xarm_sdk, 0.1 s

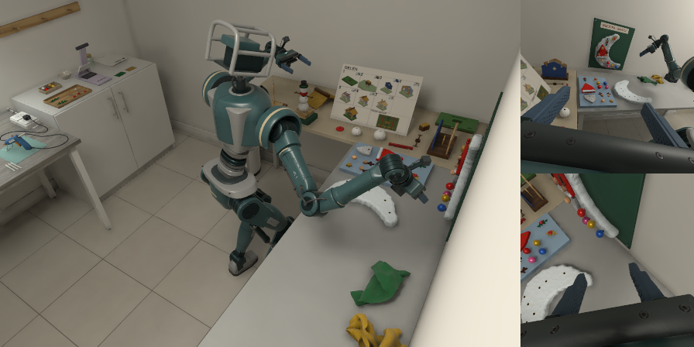R 231 -705 277, 62 -10 -78, -17 -99 0, 66. L 469 167 354, 7 -98 -18, -100 -7 -1, 110. Base. Camera -671 -1186 1148, 41 65 -64, 81 -58 -6
right.set_servo_cartesian([230.7, -704.9, 277.5, 179.9, -38.8, -9.5])
right.set_gripper_position(507)
left.set_servo_cartesian([469.1, 166.6, 353.9, -176.9, -79.5, -88.9])
left.set_gripper_position(850)
base.move(0.0, 0.0, 0.0)

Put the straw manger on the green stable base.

right.set_servo_cartesian([231.6, -705.1, 277.1, 179.9, -38.8, -9.4])
left.set_servo_cartesian([470.4, 166.4, 353.1, -177.4, -79.5, -88.5])
base.move(3.2, -0.7, 0.4)
